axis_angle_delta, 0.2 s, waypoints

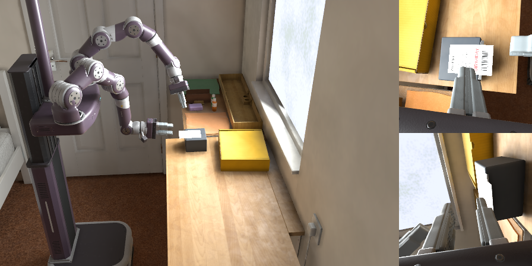R 488 70 123, 99 1 -10, -10 -2 -99, 31. L 563 139 222, 24 -48 -85, -95 8 -31, 0. Base. Camera 504 -1781 1209, 6 86 -51, 100 -7 0

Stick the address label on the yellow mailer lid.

right position: 0.2 0.4 -0.9; rotation: 0.35 -0.94 0.00 1.0
left position: 0.0 0.0 0.0; rotation: 0.23 0.97 0.04 0.1; gripper: 0.2
base: 0.0 0.0 0.0
